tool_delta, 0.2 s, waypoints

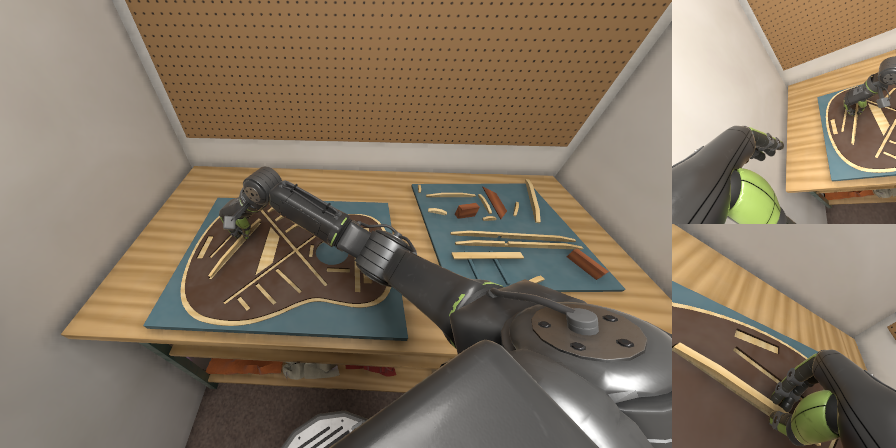R -260 520 468, -1 100 4, -92 -3 38, 4, tips 15 37 125, 24 56 126, 7 56 126, -10 42 57, -22 41 52. L -425 147 107, 16 99 4, 33 -2 -95, 96, tips 15 12 123, 21 -106 124, 4 -106 125, -13 -107 122, -28 -104 102. Base. Head -29 46. Camera 1433, 0 72 70, 100 0 0

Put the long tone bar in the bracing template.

R500500502500499499496t501509498i499496498m499496498r500500500l501500500 L500500500 B500500500 E501500
